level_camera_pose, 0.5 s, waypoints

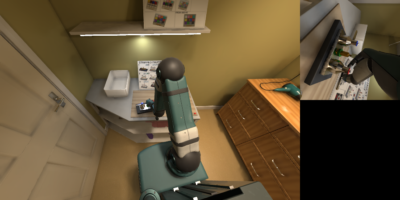R 29 713 548, 36 60 72, -90 1 44, 14, tips 15 27 124, 16 67 125, 6 43 74. Base. Head -12 52. Camera 821, 0 78 62, 100 0 0
R507678387536560572410501544014t500500500i500500500m500500500 B500500500 E500500

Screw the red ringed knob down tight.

R507678387536563569411501546004t500505500i500494500
